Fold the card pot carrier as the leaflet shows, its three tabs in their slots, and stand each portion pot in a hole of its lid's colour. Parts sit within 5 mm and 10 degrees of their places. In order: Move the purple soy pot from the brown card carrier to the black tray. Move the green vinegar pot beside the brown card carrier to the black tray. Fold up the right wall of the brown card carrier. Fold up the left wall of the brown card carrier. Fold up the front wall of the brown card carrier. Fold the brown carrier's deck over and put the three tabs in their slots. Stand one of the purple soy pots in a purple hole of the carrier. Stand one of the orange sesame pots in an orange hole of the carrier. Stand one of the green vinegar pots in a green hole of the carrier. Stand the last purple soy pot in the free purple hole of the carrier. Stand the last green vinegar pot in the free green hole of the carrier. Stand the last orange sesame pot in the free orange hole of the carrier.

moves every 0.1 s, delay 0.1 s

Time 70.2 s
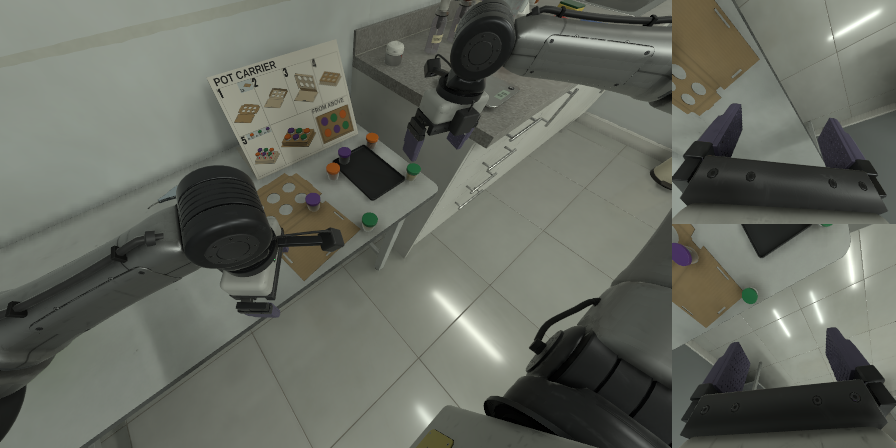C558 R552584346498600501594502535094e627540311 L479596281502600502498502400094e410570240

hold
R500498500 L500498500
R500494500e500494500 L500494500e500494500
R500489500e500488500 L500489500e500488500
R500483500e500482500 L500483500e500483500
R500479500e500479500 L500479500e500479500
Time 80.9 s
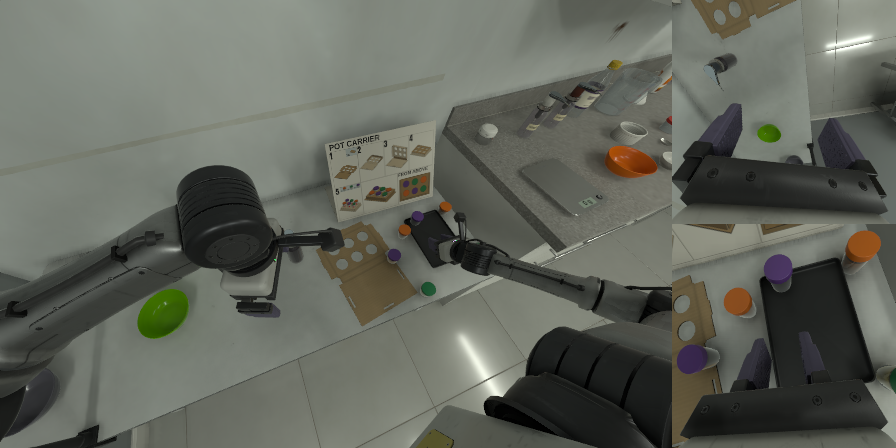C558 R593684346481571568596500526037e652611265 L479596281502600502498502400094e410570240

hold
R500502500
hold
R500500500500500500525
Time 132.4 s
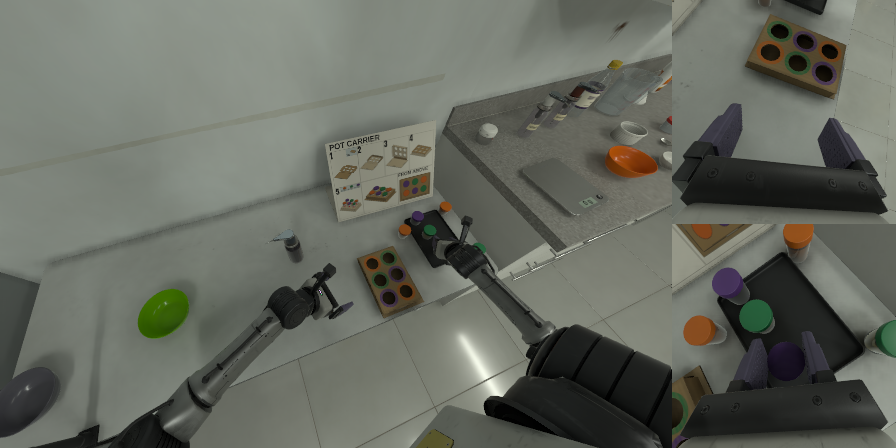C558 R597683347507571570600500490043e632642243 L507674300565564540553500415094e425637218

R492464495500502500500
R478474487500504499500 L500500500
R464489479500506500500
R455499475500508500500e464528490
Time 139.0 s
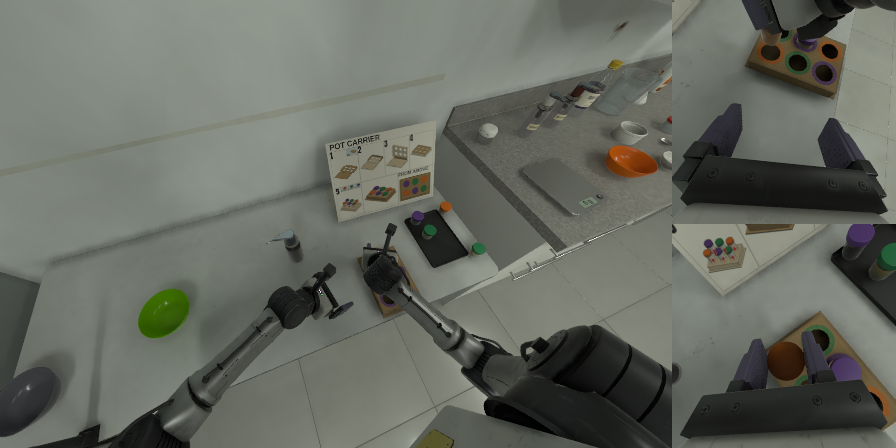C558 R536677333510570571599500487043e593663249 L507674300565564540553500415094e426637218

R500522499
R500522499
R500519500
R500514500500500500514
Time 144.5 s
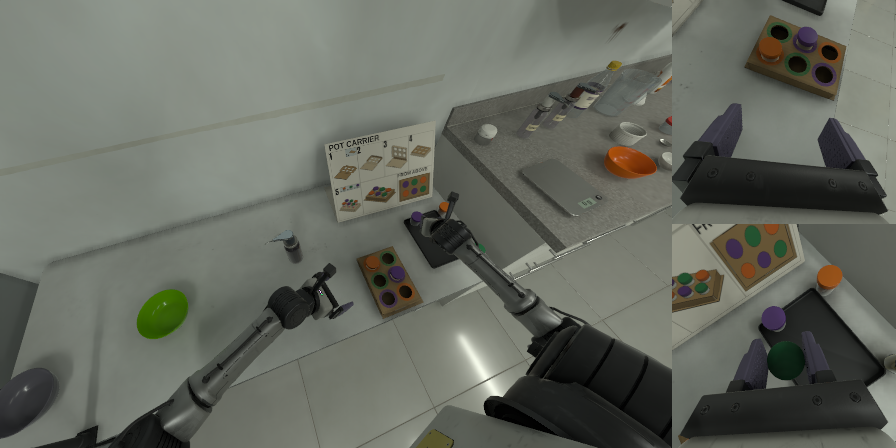C558 R580673357511570571599500485043e622648259 L507674300565564540553500415094e425637218

R457500472500512500500e458526491
R458501472500512500500e456524491
R457501472500511500500e455522491
R459503473500510500500
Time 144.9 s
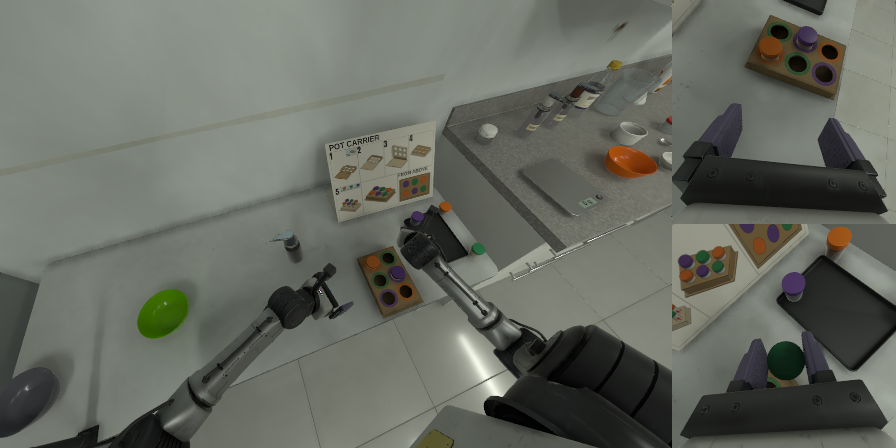C558 R563673345522570568595500468043e605658255 L507674300565564540553500415094e425637218

R470507480500508500500
R483513489500505500500
R494518496
R499521499
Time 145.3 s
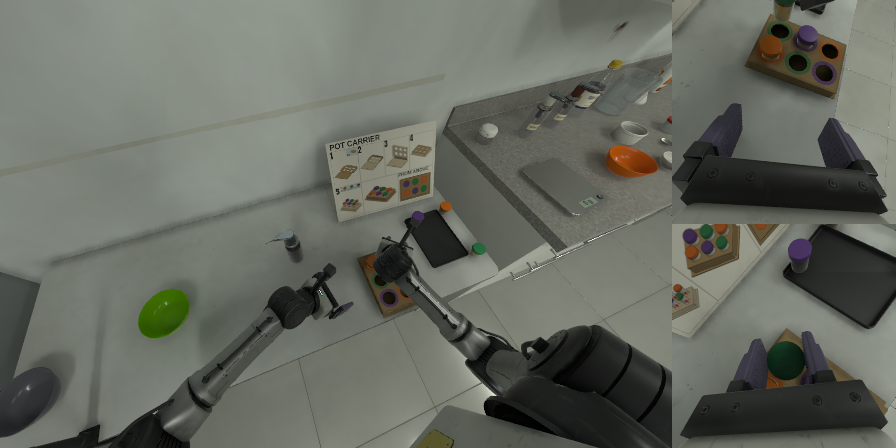C558 R552677338529570566591500459043e596662252 L507674300565564540553500415094e426637218

R500522499
R500522499
R500519500
R501514500500500500514
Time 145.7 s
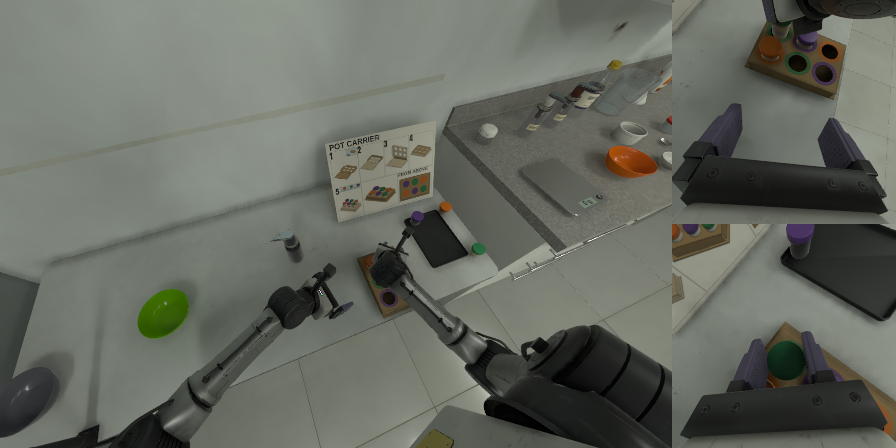C558 R552686337529570566591500459043e596662250 L507674300565564540553500415094e426637218

R500508500500500500506
R500503500
hold
hold
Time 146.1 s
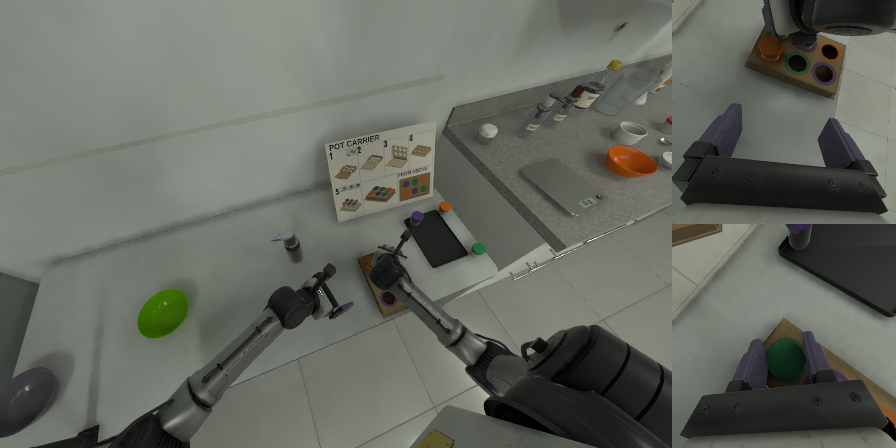C558 R552689337529570565591500459052e596662250 L507674300565564540553500415094e425637218

hold
hold
hold
R500487500
R502475502500500500513
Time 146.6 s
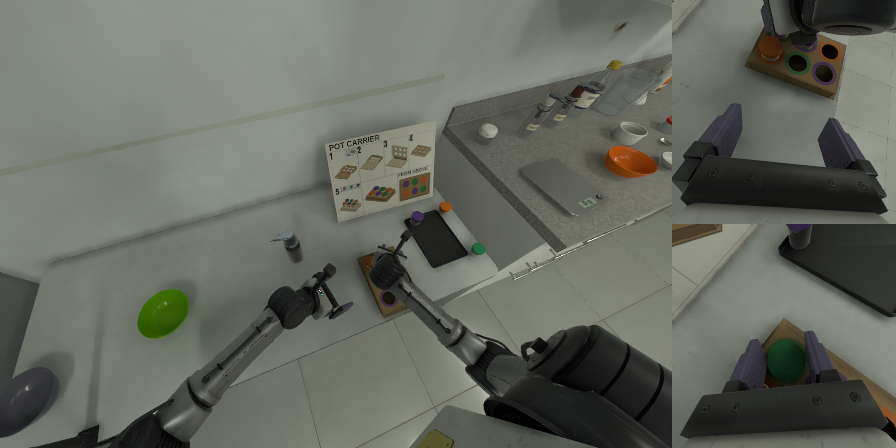C558 R552687337529570566591500459049e596662250 L507674300565564540553500415094e426637218

R511473514500497500500e508497512
R522481528500494500500e518493518
R531489538500492499500e527488522
R535496542501492499500
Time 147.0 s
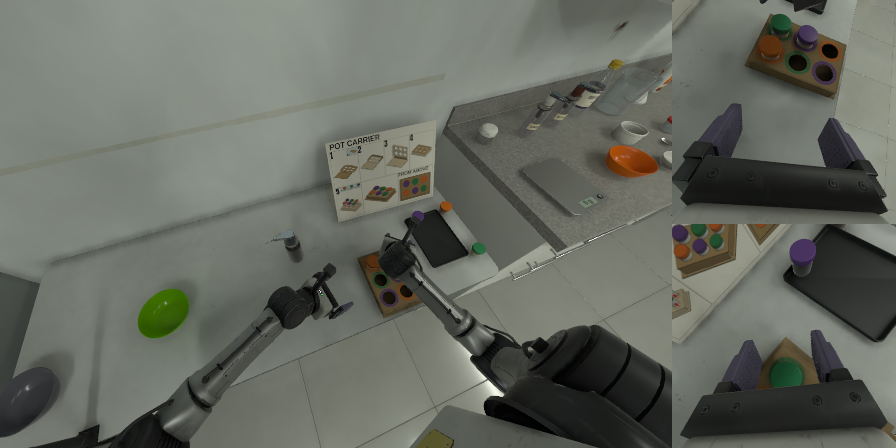C558 R559678347525570567594500466062e603659257 L507674300565564540553500415094e425637218

R535499543501491500500
R535500542500491500500
R535499542500491500500e527479523
R534499541501491500500e523480521
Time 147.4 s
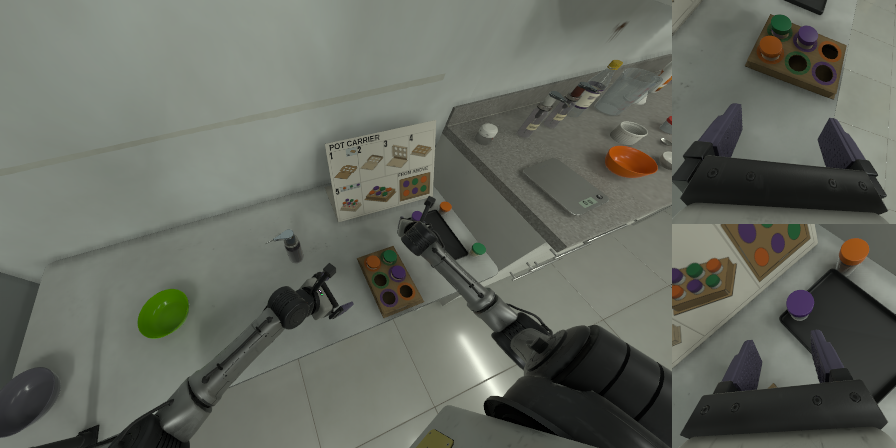C558 R573678365516569570597500478062e615651267 L507674300565564540553500415094e425637218

R527499534501492500500
R520500525500495500500
R511500513500497500500
R504500505
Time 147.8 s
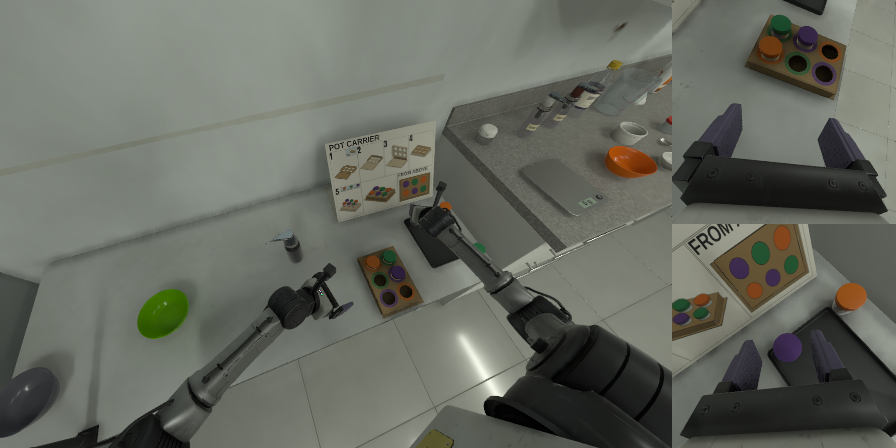C558 R582678376511569572599500486062e621645273 L507674300565564540553500415094e425637218

hold
hold
hold
R499509504
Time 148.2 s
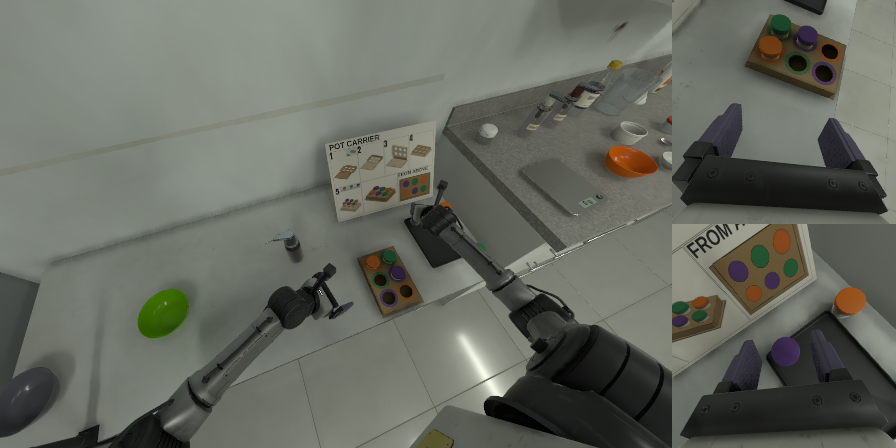C558 R582678376510569572599500486062e621645273 L507674300565564540553500415094e425637218

R498518507
R499523508
R500521506500500500475
R501515504e492506499
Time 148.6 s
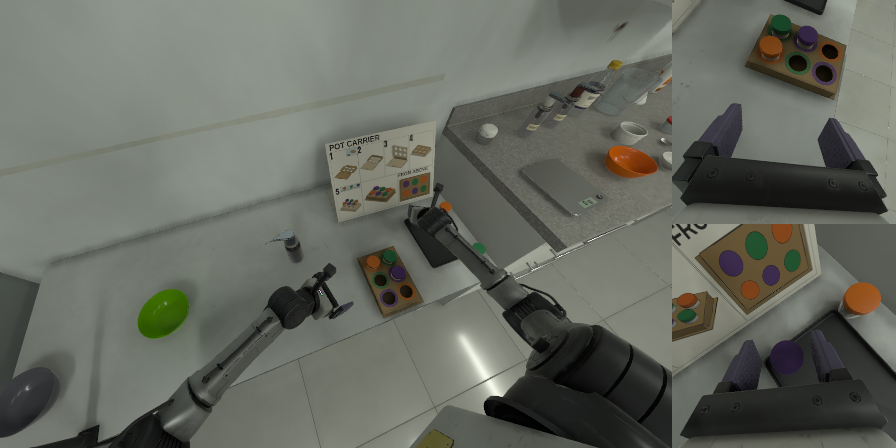C558 R582686379510569572599500486062e618646275 L507674300565564540553500415094e426637218

R500508501
hold
hold
hold
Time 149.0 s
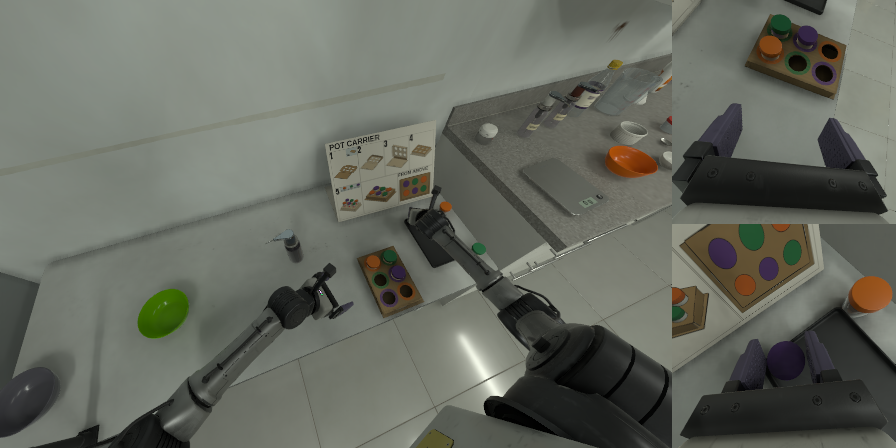C558 R582688379510569572599500486044e616648275 L507674300565564540553500415094e425637218

hold
hold
hold
R500487500
R500474500
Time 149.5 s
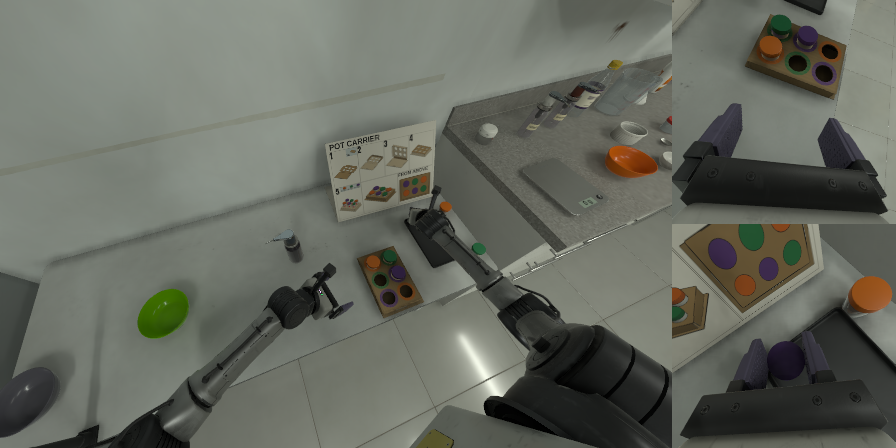C558 R582686379510569572599500486043e617647275 L507674300565564540553500415094e425637218

R499464497
R496464490500501500500e510494498
R488475474500502500500e504502486
R481490459500503500500e498510475
